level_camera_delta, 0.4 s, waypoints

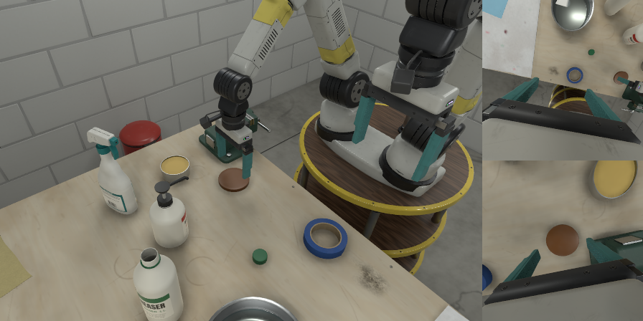R -16 716 784, 0 100 0, -62 0 79, 110. L 254 395 460, 0 100 0, -62 0 79, 110. Camera 791, 1 67 74, 100 -1 0

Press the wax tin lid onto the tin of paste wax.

R500514499500500500500 L500500500500500500500
